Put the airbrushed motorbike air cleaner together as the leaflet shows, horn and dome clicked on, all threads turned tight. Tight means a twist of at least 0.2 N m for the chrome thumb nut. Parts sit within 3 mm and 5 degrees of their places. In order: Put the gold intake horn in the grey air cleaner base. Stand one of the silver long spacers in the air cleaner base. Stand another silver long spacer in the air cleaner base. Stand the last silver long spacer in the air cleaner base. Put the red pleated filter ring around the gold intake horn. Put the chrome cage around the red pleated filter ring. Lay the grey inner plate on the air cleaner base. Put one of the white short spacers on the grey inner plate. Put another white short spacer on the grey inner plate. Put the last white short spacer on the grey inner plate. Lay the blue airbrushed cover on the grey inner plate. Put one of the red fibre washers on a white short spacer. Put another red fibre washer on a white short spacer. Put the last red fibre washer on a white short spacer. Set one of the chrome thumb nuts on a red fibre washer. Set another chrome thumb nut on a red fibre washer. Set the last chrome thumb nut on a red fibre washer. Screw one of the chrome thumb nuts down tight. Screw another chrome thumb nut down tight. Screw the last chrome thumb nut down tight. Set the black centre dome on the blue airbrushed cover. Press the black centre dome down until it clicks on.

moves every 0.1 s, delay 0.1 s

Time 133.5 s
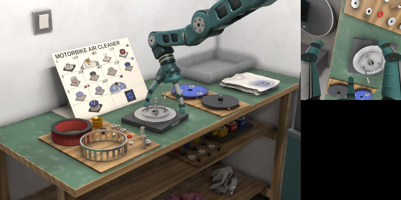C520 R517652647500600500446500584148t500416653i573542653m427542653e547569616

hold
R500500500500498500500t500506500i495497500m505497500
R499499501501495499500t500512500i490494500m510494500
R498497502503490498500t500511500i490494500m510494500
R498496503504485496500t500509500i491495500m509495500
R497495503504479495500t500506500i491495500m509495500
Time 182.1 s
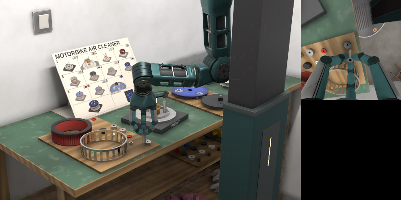C520 R493662612500600500499500400009t500485652i511506652m490506652e557606612

R496473539500507500500
R498474543500508500500
R502476545501508500500
R505477546501507500500
R508478546501507500500
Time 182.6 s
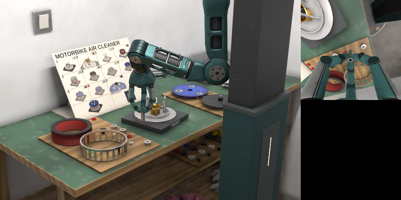C520 R493649632500600500487500401009t500485652i511506652m490506652e555606608

R511479546501507500500i491494495m509493495
R515481546501508500500i491493495m509493495
R517482545501508500500i491493495m509493495
R518485541501507499500t500508496i491493495m509493494
R516488534501506499500i492493495m509493494
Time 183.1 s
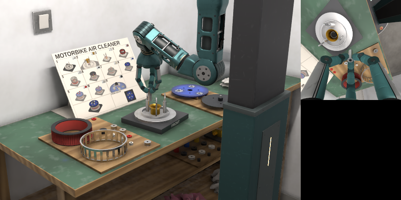C520 R500639656499600500474500403009t500485652i511506652m490506652e548607607

R512491525i492493495m509493494
R508494516501502500500i492493495m509493495
R504497507i492493495m509493495
R501499502500501500500i492493495m509493495
R500500500i492493495m509493494
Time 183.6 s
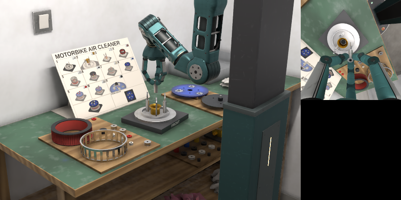C520 R504636665500600500469500405009t500485652i511506652m490506652e544607610

Ri492493495m509493494
Ri492493495m509493494
Ri492493495m509493494
Ri492493495m509493494
Ri492493495m508492495
Ri492492495m508492495
Ri492492495m508492495
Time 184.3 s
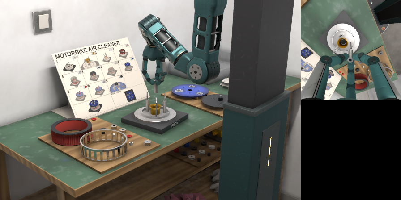C520 R504636665500600500469500405009t500485652i511506652m490506652e544607610

Ri492492495m508492494
R501503500t500509496i492492495m508492494
R501507500i492492495m508492494
R501510499i492492495m508492495
R501510499i492492495m508492495
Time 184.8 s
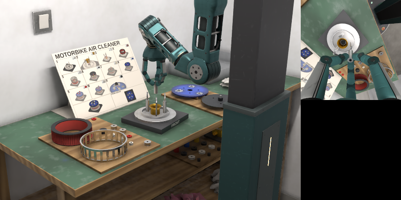C520 R505637665500600500469500405009t500485652i511506652m490506652e545607609

R501510499i492492495m508492495
R501509500i492492495m508492495
R500507500i492492495m508492495
R500504500i492492495m508492495
R500502500i492492495m508492495
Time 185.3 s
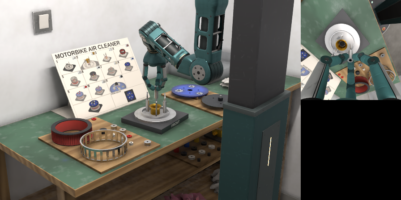C520 R505642665500600500469500405009t500485652i511506652m490506652e546607608

Ri492492495m508492495
Ri492492495m508492495
Ri493492495m508492495
R500501500i493492495m508492495
R500505500i493492495m508492495
R500511500i493492495m508492495
R500519500i493492495m508492495
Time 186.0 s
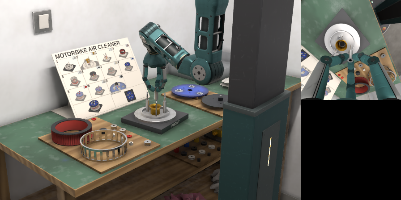C520 R505643665500600500469500405009t500485652i511506652m490506652e547607607

R500524500i493492495m508492495
R501527499i493492495m508492495
R500527500i493492495m508492495
R500526500i493492495m508492495
R500523500i493492495m508492495
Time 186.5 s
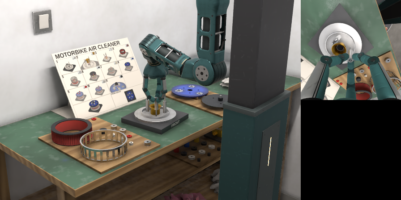C520 R505655665500600500469500405009t500485652i511506652m490506652e549607605

R500516500i493492495m508492495
R500508500i493492495m508492495
R500503500i493492495m508492495
Ri493492495m508492495
Ri493492495m507492495
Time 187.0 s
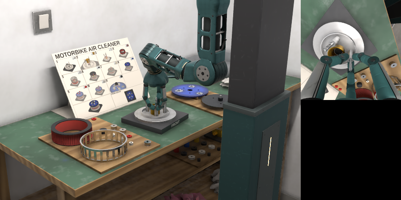C520 R505662665500600500469500405009t500485652i511506652m490506652e549607605

Ri493492496m507492495
Rt500507497i495494497m506494496
R500500500t500502499i498498499m502498499
R500499500t500499500i501500500m499500500
R500498500t500499500m499501500
R500497500t500498500i501501500m498501500
R500492500t500498500i502501500m498501500
R500485500t500494500i505503500m494503500
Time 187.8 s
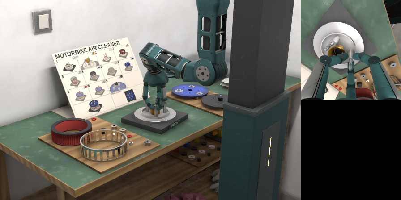C520 R505661665500600500469500405013t500483652i513507652m488507653e549607605

R500474500t500494500i506504500m492504500
R500468500t500496500
R500471500
R500480500i502501500
R500489500
